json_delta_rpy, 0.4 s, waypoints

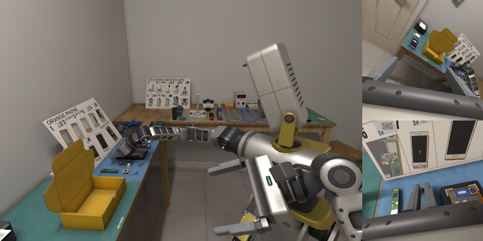R 413 -645 822, 58 -54 -61, -68 -73 0, 10. L 428 41 1034, 56 -71 -42, -57 -70 43, 110. Camera 686 258 1322, -58 -74 -34, -78 62 -2

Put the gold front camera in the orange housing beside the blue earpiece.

{"right": {"position": {"x": -51.4, "y": -29.7, "z": 3.9}, "grip": 0.07}, "left": {"position": {"x": -0.1, "y": -0.2, "z": 0.0}}}
